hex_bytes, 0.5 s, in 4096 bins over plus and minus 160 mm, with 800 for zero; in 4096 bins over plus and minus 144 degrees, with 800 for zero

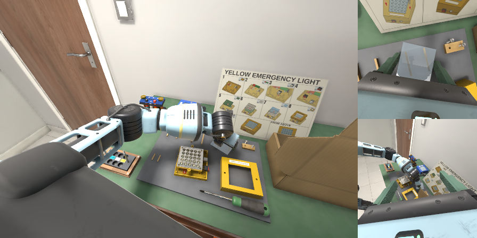R 312 67 116, -56 35 75, 63 -41 66, 110. L 209 502 416, 31 88 36, 74 1 -67, 88. Base. Camera 1416, 0 66 75, 100 0 0

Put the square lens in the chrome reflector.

80080080080080080000085D7F471A8047FF7FA3B2800800800
